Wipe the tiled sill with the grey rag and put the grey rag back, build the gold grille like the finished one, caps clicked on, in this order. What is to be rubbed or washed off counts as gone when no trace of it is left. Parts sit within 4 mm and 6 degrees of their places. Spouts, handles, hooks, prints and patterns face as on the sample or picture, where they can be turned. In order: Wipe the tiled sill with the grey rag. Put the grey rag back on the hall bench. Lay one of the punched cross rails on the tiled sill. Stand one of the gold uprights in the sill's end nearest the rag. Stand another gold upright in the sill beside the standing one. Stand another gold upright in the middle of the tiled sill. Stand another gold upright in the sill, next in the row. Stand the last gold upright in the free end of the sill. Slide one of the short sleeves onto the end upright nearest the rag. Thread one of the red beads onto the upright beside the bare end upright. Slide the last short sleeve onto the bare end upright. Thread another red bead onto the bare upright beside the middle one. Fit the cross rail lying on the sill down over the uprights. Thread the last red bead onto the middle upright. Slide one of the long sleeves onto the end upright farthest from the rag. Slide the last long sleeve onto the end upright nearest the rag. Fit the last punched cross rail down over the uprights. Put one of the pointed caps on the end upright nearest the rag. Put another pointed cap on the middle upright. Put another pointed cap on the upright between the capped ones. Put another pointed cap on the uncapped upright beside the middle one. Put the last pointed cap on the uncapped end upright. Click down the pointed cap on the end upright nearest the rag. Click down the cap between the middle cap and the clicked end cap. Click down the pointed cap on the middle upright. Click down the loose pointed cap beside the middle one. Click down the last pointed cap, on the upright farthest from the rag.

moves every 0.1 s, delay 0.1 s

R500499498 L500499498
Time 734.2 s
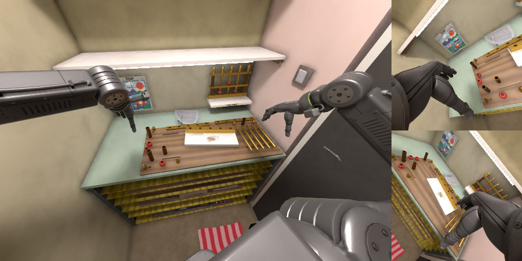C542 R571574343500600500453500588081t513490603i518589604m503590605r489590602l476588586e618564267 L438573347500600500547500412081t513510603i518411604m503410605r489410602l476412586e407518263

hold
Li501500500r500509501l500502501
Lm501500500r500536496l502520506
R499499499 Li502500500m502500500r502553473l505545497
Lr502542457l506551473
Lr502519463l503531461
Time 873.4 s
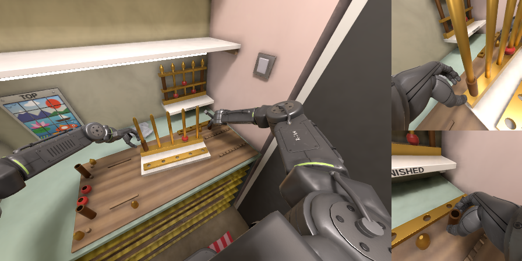C542 R521631416457587526553500585029t513519605i520560606m505561606r492534556l482533550e568558330 L426615360541591501497502400033t513484604i520438605m506438605r492466555l482467550e398557264

Rm500496500
Rt500503499i500499500m500498499
Rt500508498i499498499m500495498r500500498l500501499
Rt501513496i499496498m500493497l501500498
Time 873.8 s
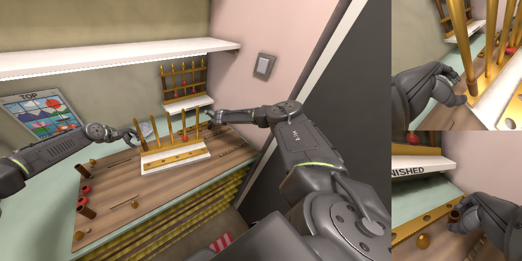C542 R521631416457587526553500585021t513522605i520555606m505555606r492534556l482533550e568558330 L426615360541591501497502400033t513484604i520438605m506438605r492466555l482467550e398557264

R500498499r500500497l501500498
R500492499t501513496i500494498m500491497l500500498
R500483498t500513497r500500498l500500498
R498468496r499500498l500500498e506482499
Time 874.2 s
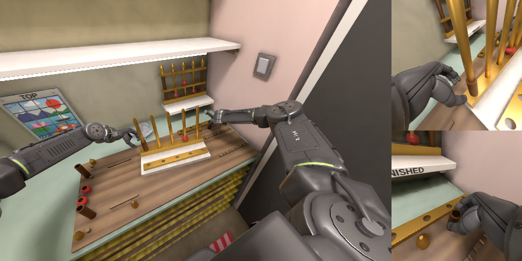C542 R521631416457587526553500585019t513523604i519555605m505555606r492534553l483533548e568558330 L426616360541591501497502400033t513484604i520438605m506438605r492466555l482467550e398557264

R497454493499500501500r499500498
R494441487i499495499r500500498l500500498
R491434481498500501500
R488431476498500501500r500501498l500501498e519472490
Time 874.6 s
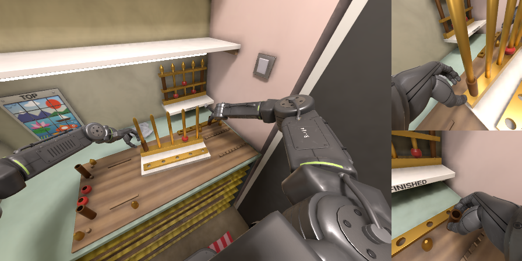C542 R521619414457586526553501585019t513523605i520554605m506554606r492534550l482533545e572551329 L426616359541591501497502400033t513484604i520438605m506438605r492466555l482467550e398557264

R485430472e515470490
R483431469499500501500
R481433466r500501499l500501499
R479435464
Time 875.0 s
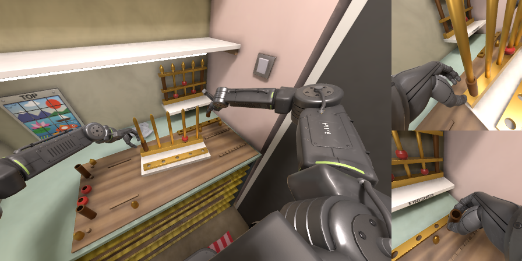C542 R516597407456586525553503585019t513523605i520554605m506554606r492534549l482534543e578542325 L426616360541591501497502400033t513484604i520438605m506438605r492466555l482467550e398557264

R477436462500501500500
R475439460500501499500e497476496
R474443459501501498500t501514496r500501499e492473497
R474452461501501498500e489470497
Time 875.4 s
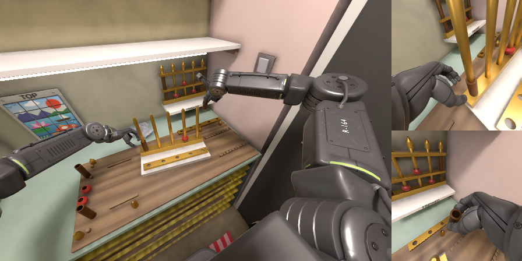C542 R511579397456586525554503584019t513523605i520554605m506554606r492535548l482535543e580535323 L426615360541591501497502400033t513484604i520438605m506438605r492466555l482467550e398557264

R476464464501501498500e486467496
R481479472501501499500e487471496
R487491480501501499500e489480498
R493498489e492488499
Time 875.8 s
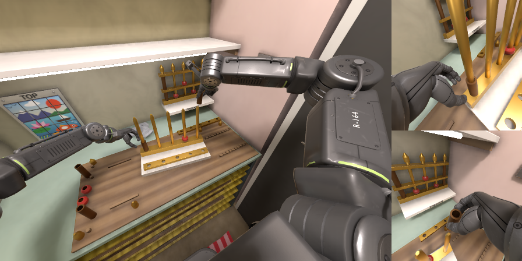C542 R502565385458587527555501584019t513523605i520554605m506554606r492536547l482535543e577526322 L426616360541591501497502400033t513484604i520438605m506438605r492466555l482467550e398557264

Re496495500
R499500497
hold
hold
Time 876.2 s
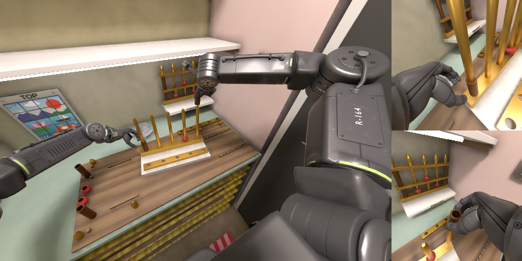C542 R501564382458587528555500583019t513523605i520554605m506554606r492536547l482535543e576523321 L426616360541591501497502400033t513484604i520438605m506438605r492466555l482467550e398557264

hold
R499501498499500498500
R498503498498500497500
R498506498497500495500
R498509499496500495500
R499512499497500496500
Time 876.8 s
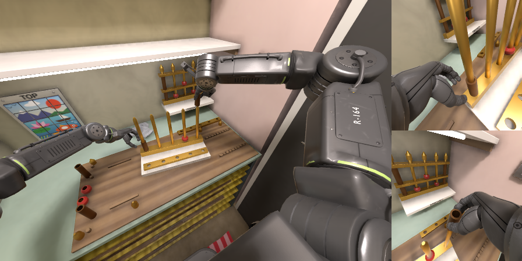C542 R500566382461588526555500583019t513523605i520554605m506554606r492536547l482535543e575522322 L426616360541591501497502400033t513484604i520438605m506438605r492466555l482467550e398557264

R499516498
R500521498
R500527498
R500537499
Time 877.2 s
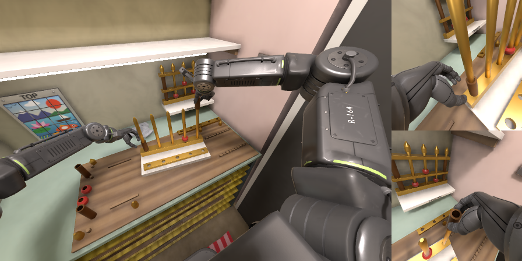C542 R500571382464590524555500583019t513523605i520554605m506554606r492536547l482535543e573524323 L426616360541591501497502400033t513484604i520438605m506438605r492466555l482467550e398557264

R500547499e493515509
R500554499e491517510
R500558498
R499560498
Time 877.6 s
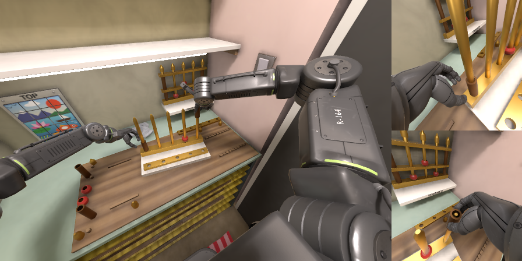C542 R500585382464590524556500583019t513523605i520554605m506555606r492536547l482535543e572528325 L426616360541591501497502400033t513484604i520438605m506438605r492466555l482467550e398557264

R499560498
R500557498t502514496i499496499m499491496e490533511
R500552498
R501542498e493530507
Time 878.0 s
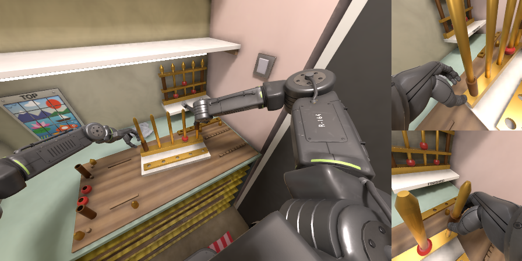C542 R500604382464590524555500583019t513523605i520554605m506554606r492536547l482535543e569537328 L426616360541591501497502400033t513484604i520438605m506438605r492466555l482467550e398557264

R500532498e495527505
R500523498
R500516499
hold
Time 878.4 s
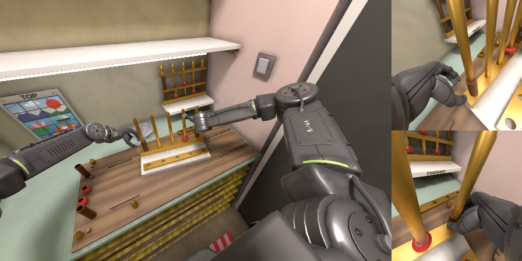C542 R500616382464590524555500583019t514523605i520554605m505554605r492536547l482535543e568545330 L426616360541591501497502400033t513484604i520438605m506438605r492466555l482467550e398557264

R500504498
hold
hold
hold
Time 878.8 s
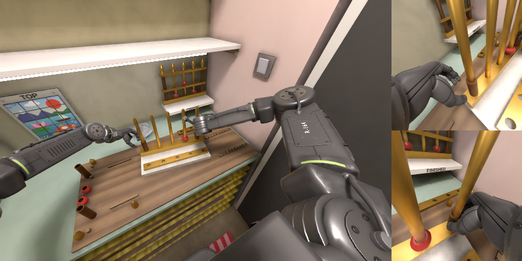C542 R500618382464590524555500583019t514523605i520554605m505554605r492536547l482535543e568547330 L426616360541591501497502400033t513484604i520438605m506438605r492466555l482467550e398557264

Rt500510497i500497499m500494498 L499495496
Rt500503500i500499500m500498500 L497490493
Rt500499500i500501500m500501500 L490486483
Rt500499500i500501500m500501500 L483485472
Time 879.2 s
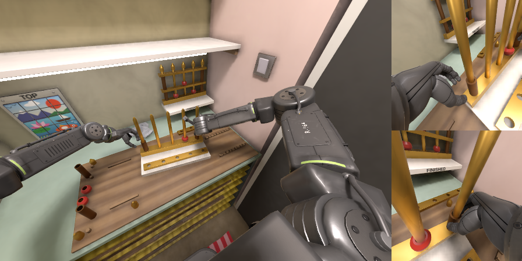C542 R500618382464590524555500583020t514522605i520555605m505555606r492536547l482535543e568547330 L425614359541591501497502400033t513484604i520438605m506438605r492466555l482467550e397557263

Rt500499500i500502500m500502500 L475488460
R500498498t500498500i500503500m500502500 L469490453e467488459
R504497496t500494500i500506500m500507500r500500501l500500501 L467493449
R509495492t499495499m500506499r500498503l500499503 L468495450
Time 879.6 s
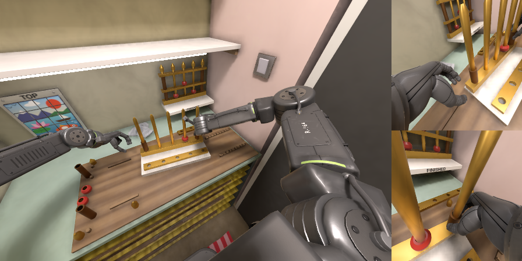C542 R500618382464590524555500583024t514521605i520557605m505557606r492536547l482535543e568547330 L419611349541591501497503400033t513484604i520438605m506438605r492466555l482467550e388552254

R518492485r500498505l500498505 L472496456
R522488476t499499500r500499503l500499503 L477496463
R512486464 L483497473
R494484454r500500502l501500501 L488497482
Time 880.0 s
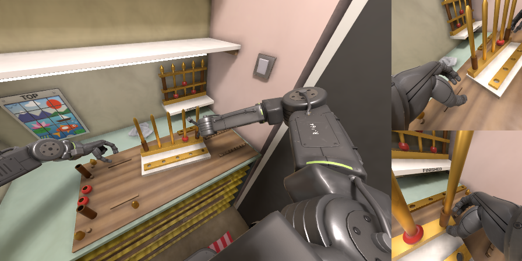C542 R505616377464590524555500583034t513516604i520562605m505563605r492534551l482533547e574546328 L409610334541591501497503400033t513484604i520438605m506438605r492466555l482467550e380551240

R475485452e484492506 L493498489
R462486456l500500501e465485512 Le498497498
R460489465r500500502l500500501e454477513
R463491473500500499500l500500501e453474511
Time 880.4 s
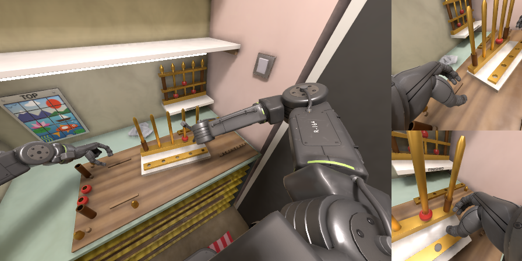C542 R498611363464590524555500583034t513516605i520562605m505563605r492534553l482533548e572544329 L406609330541591501497502400033t513484604i520438605m506438605r492466555l482467550e378551235

R472494481l500500501e462480508
R481495487r500500501l500500501e473486505
R490497492e482491502
Re491496501
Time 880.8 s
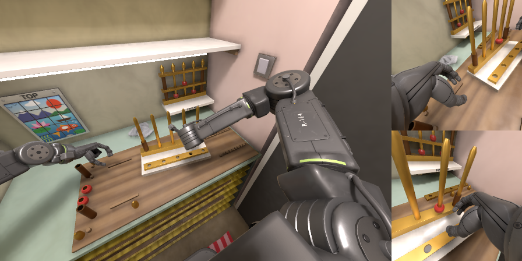C542 R490609357464590524556500583034t513516605i520562605m505563605r492534555l482533549e560537332 L406609330541591501497502400033t513484604i520438605m506438605r492466555l482467550e379550235

hold
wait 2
B500500499
B496500489
B488499472
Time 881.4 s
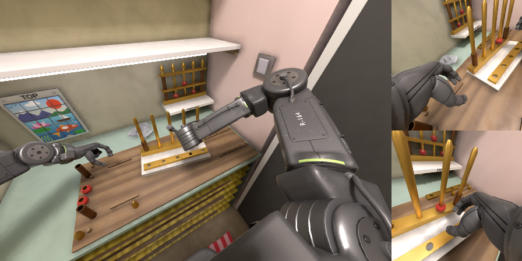C542 R488609357464590524555500583034t513516605i520562605m505563605r492534555l482533549e557536332 L406609330541591501497502400033t513484604i520438605m506438605r492466555l482467550e379550235

B481498455
B477498445
B475499442
B477499447
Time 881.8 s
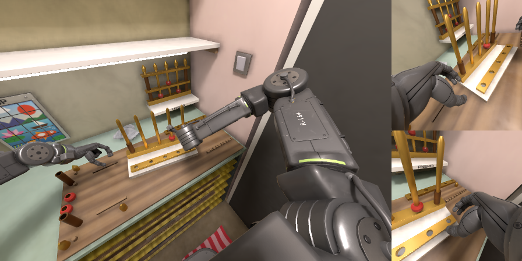C542 R489609356465590524556500583034t513516605i520562605m505563605r492534555l482533549e558536331 L407609330541591501497502400033t513484604i520438605m506438605r492466555l482467550e379549235

B484499460
B492499479
hold
hold
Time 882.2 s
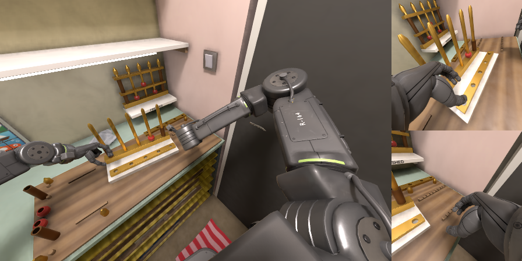C542 R488609357464590524555500583034t513516605i520562605m505563605r492534555l482533549e556536333 L406609331541591501497502400033t513484604i520438605m506438605r492466555l482467550e378550237

L500500499
hold
hold
hold
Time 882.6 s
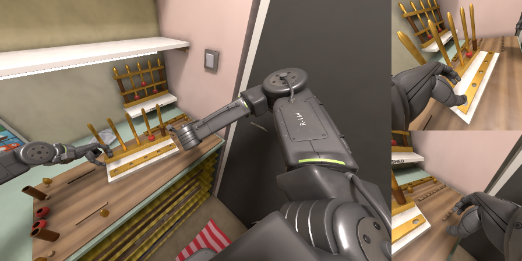C542 R489609357465590524555500583034t513516605i520562605m505563605r492534555l482533549e558536332 L406609330541591501497502400033t513484604i520438605m506438605r492466555l482467550e379550235

hold
hold
hold
hold
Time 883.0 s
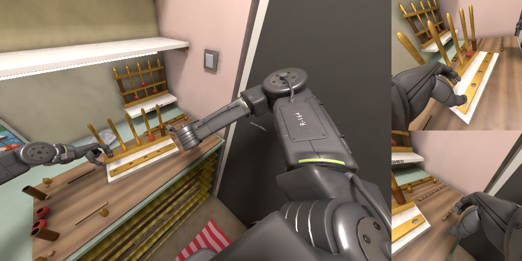C542 R488609357464590524555500583034t513516605i520562605m505563605r492534555l482533549e558536332 L406609330541591501497502400033t513484604i520438605m506438605r492466555l482467550e379550235

L501498498t500501500i500499500m500499500
L498496495500498500500t500506500i500494500m500494500
L493493490500495500500
L482494479500489500500
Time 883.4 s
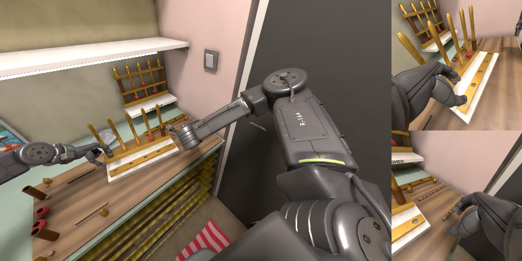C542 R488609357464590524555500583034t513516605i520562605m505563605r492534555l482533549e557536332 L406609330541591501497502400037t513485604i520436605m506436605r492466555l482467550e378549235

L472496467501484499500
L465500460501480499500
L462504457501477498500
L462507459501476498500
